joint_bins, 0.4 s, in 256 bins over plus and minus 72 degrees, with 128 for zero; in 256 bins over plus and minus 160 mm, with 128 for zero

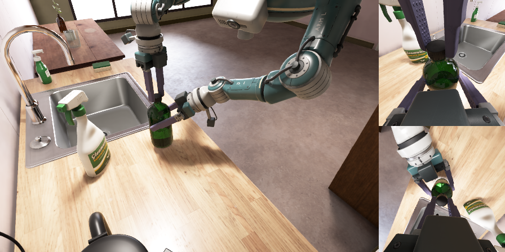R joints 73 -4 -80 50 -110 88 116, 400 5 1121, 0 0 -100, 89 45 0, 29. L joints 39 28 -90 88 -20 -33 81, 403 4 1029, 69 -47 -55, -56 -83 0, 73. Torso joints 810. Camera 549 582 1471, -31 -71 -63, -91 41 -2

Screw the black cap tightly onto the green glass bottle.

128 128 128 129 128 128 124 0 128 128 128 128 128 130 128 200 128
